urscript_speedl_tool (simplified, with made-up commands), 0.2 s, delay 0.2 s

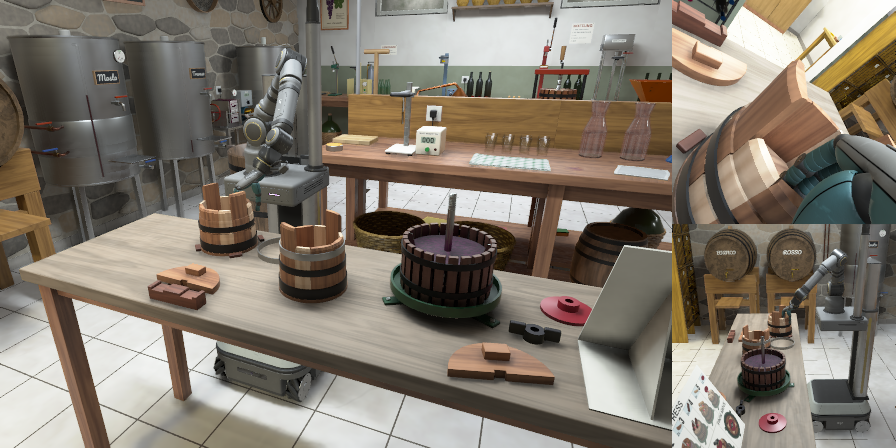R -259 408 1194, 0 100 0, -93 0 -36, 29, tips 12 14 107, 18 55 105, 4 56 106. Base. Camera 514, 0 36 93, 100 0 0

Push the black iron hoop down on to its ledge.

speedl(in_tool([-0.004, 0.004, -0.049, 0.00, 0.00, 0.00]), a=5)
rq_move(164)
set_thumb([0.000, 0.000, 0.000])
set_index([0.000, 0.000, 0.000])
set_middle([0.000, 0.000, 0.000])
set_base([0.000, 0.000, 0.00])
